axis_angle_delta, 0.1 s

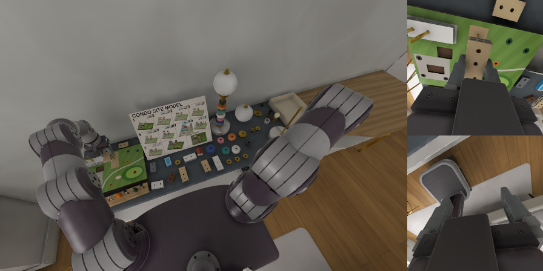R 139 -389 139, 1 -1 -100, -26 -97 1, 94. L 557 339 113, 0 1 -100, 0 -100 -1, 35. Base. Camera 9 -24 874, 52 -19 -83, -34 -94 0

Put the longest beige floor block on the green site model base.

right position: 0.0 0.0 0.0
left position: 0.0 0.0 -1.9; gripper: 0.0
base: 0.0 0.0 0.0
